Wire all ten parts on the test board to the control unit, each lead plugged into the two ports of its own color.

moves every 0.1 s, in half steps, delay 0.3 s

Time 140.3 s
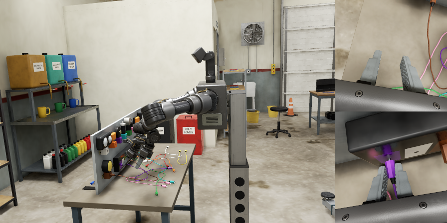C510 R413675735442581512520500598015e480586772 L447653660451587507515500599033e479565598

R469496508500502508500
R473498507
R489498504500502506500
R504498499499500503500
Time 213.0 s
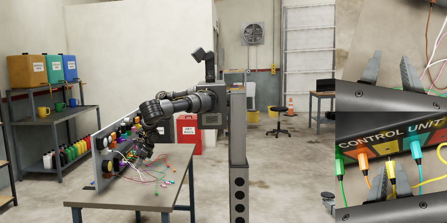C510 R429675790442581512520500598015e485576828 L447653660450587507514500599033e477561600

hold
R501500502
hold
hold
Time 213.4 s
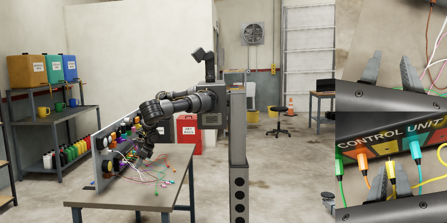C510 R429675790442581512520500598015e486577828 L447653660450587507514500599033e477561600

hold
R492500500
R482498502
R478498503
R482500504499500503500
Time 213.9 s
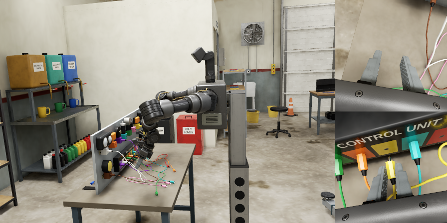C510 R429675791442581512520500598015e486577828 L447653660450587507514500599033e477561600

R482500504
R480500504
R471498507501500504500
R463498510502502506500
